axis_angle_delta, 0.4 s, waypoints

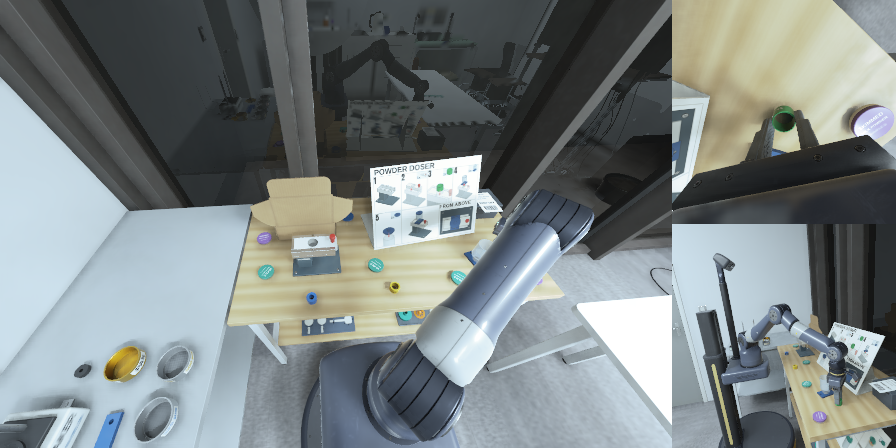R 448 -491 828, 0 1 -100, -64 -77 -1, 32. Base. Camera 20 145 1498, 67 -6 -74, -9 -100 0

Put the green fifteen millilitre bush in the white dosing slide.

position: 0.1 0.5 5.5; gripper: 0.0
base: 0.0 0.0 0.0
